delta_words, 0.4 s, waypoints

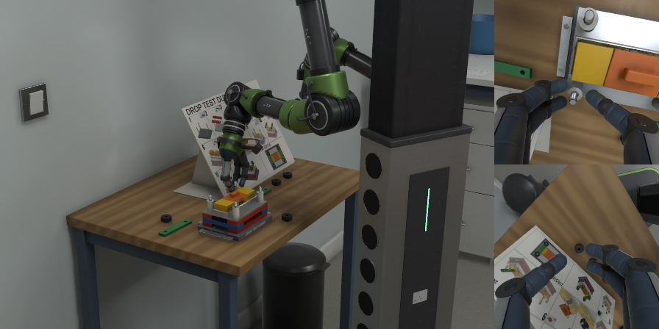R 193 637 2275, -1 100 0, 38 0 -92, 22, tips 0 -20 146, 12 19 146, -12 19 147. L -35 754 1953, 5 100 8, -46 10 -88, 21, tips 0 20 145, 12 -18 146, -12 -18 146. Base. Camera 848, 0 34 94, 100 0 0

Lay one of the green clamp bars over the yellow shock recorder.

R right 0 open 1t500500500i500500499m500500500 L right 15 up 29 away 40 cw 18t500500500i500500500m500500500 B500500500
